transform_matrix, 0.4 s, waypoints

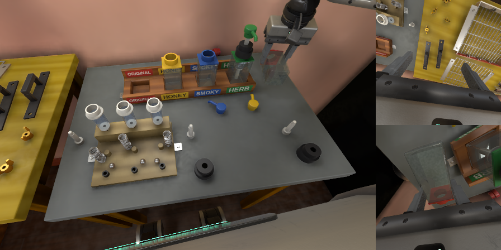R 517 -369 878, 11 -4 -99, 32 95 0, 52. L 412 372 1107, 0 0 -100, 0 100 0, 110. Base. Head -11 56. Camera 110 -14 1210, 55 -11 -83, -20 -98 0
right matrix: -0.942 0.318 0.106 0.517 0.316 0.948 -0.038 -0.369 -0.112 -0.003 -0.994 0.878; gripper: 0.052
left matrix: -1.000 -0.001 0.000 0.412 -0.001 1.000 0.000 0.372 0.000 0.000 -1.000 1.107; gripper: 0.110
base: 0.000 0.000 0.000
head: -0.199 0.979

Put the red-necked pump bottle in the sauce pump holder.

right matrix: -0.657 0.751 0.069 0.459 0.746 0.661 -0.082 -0.383 -0.107 -0.002 -0.994 0.878; gripper: 0.047
left matrix: -1.000 -0.001 0.000 0.412 -0.001 1.000 0.000 0.372 0.000 0.000 -1.000 1.106
